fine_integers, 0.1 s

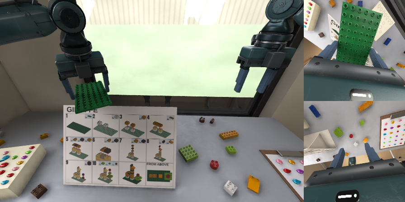R 486 -290 1088, 0 0 -100, 0 -100 0, 60. L 474 221 1072, 18 10 -98, 51 -86 1, 95. Base. Camera 119 3 1256, 85 4 -52, 4 -100 0
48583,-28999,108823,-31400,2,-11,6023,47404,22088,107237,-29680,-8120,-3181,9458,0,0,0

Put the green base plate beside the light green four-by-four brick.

48610,-28962,108814,-31411,4,3,6023,47428,22123,107227,-29681,-8123,-3175,8513,-420,-3630,9
